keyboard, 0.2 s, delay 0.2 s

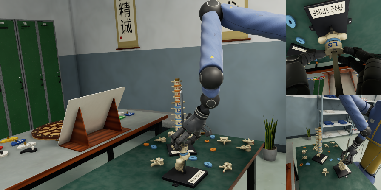R 143 450 1119, -43 85 31, -74 -14 -66, 40, tips 0 -33 159, 15 34 160, -15 24 158. Base. Camera 596, -1 18 98, 100 7 0

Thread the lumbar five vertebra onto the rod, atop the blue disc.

> x15 index 0 2 1
